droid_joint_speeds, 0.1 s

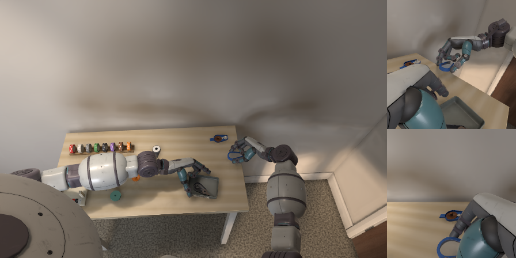R joints 37 32 -21 68 90 -66 -16, 712 -230 48, -28 66 -70, 92 39 0, 18, tips 24 29 153, 22 87 155, 8 46 85. L joints 45 37 -70 104 53 -29 50, 530 -102 61, -27 -65 -71, -92 38 0, 80, tips 22 10 153, 22 -126 154, 9 -54 92. Torso joints 556. Base. Camera 45 -230 1171, 56 17 -82, 27 -96 -1

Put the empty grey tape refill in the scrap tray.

[0.00, 0.00, 0.00, 0.00, 0.00, 0.00, 0.00, 0.97, 0.000, 0.000, 0.000, 0.000, 0.000, 0.000, 0.000, 0.000, 0.000, 0.00, 0.00, 0.00, 0.00, 0.00, 0.00, 0.00, 0.29, 0.000, 0.000, 0.000, 0.000, 0.000, 0.000, 0.000, 0.000, 0.000, 0.000, 0.000, 0.000, 0.00]
